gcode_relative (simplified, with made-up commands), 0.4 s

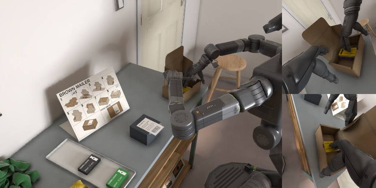R 477 57 851, -3 -7 -100, 48 87 -8, 96, tips 15 -13 123, 21 106 124, 4 107 125, -12 107 121, -28 102 104. L 499 225 910, 27 -22 -94, -74 58 -35, 96, tips 15 12 123, 22 -104 125, 4 -105 126, -12 -107 121, -28 -105 102. Base. Camera -430 1224 1831, 62 -52 -59, -64 -77 0

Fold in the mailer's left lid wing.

T2 G91 G1 X13.0 Y-26.4 Z-0.9 A0.5 B0.1 C15.7 S96.0
T2 M100 (index) -0.5 -0.4 0.4
T2 M100 (middle) 0.3 -1.0 0.4
